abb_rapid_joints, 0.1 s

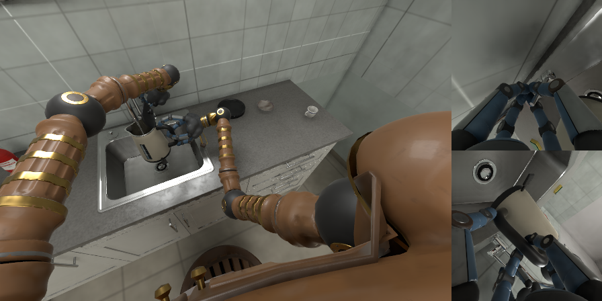R joints -29 26 44 89 56 -98 -74, 758 -8 98, 24 93 -28, 7 28 96, 145, tips 0 -92 177, 8 -2 178, 0 72 178, -7 -2 178. L joints -5 90 -116 44 -116 78 -41, 975 49 148, 50 50 -71, 0 -82 -57, 7, tips 0 18 178, 7 5 177, 1 -8 177, -13 -4 180. Torso joints 416. Camera 109 -29 741, 54 -24 -80, -40 -92 0
T_ROB_R: MoveAbsJ [-28.6,26.4,43.7,88.7,56.3,-97.6,-74.4], vmax, fine, tool0;
T_ROB_R: g_MoveTo 145.1;
T_ROB_R: Set_thumb [0.0,-92.4,176.7];
T_ROB_R: Set_index [7.5,-2.4,177.9];
T_ROB_R: Set_middle [-0.5,72.4,177.7];
T_ROB_R: Set_ring [-7.1,-2.3,177.7];
T_ROB_L: MoveAbsJ [-4.9,90.3,-116.4,44.2,-116.4,77.9,-41.2], vmax, fine, tool0;
T_ROB_L: g_MoveTo 6.7;
T_ROB_L: Set_thumb [0.0,18.4,178.0];
T_ROB_L: Set_index [7.5,5.0,177.2];
T_ROB_L: Set_middle [1.0,-7.9,177.2];
T_ROB_L: Set_ring [-13.2,-4.0,179.9];
Set_torso [415.8];

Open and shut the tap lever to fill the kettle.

T_ROB_R: MoveAbsJ [-28.9,26.1,44.7,88.0,59.1,-97.0,-75.3], vmax, fine, tool0;
T_ROB_R: g_MoveTo 130.2;
T_ROB_R: Set_thumb [0.0,-47.8,174.3];
T_ROB_R: Set_index [-18.5,-0.8,159.8];
T_ROB_R: Set_middle [0.6,29.4,165.7];
T_ROB_R: Set_ring [19.9,-0.9,158.5];
T_ROB_L: MoveAbsJ [-5.3,90.1,-117.3,44.1,-118.2,76.7,-38.8], vmax, fine, tool0;
T_ROB_L: g_MoveTo 0.0;
T_ROB_L: Set_thumb [0.0,11.6,173.7];
T_ROB_L: Set_index [-3.6,0.2,171.0];
T_ROB_L: Set_middle [-0.1,4.2,170.2];
T_ROB_L: Set_ring [4.5,0.3,169.7];
